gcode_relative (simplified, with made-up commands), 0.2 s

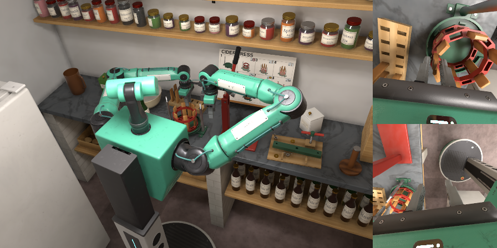R 380 -144 360, -1 0 -100, -95 -31 1, 42. L 614 145 153, 1 -1 -100, -99 -10 -1, 21. Base. Camera -611 -712 1341, 60 44 -67, 50 -86 -11

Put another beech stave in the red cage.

T2 G91 G1 X1.1 Y1.0 Z21.2 A0.0 B0.1 C3.9 S20.7
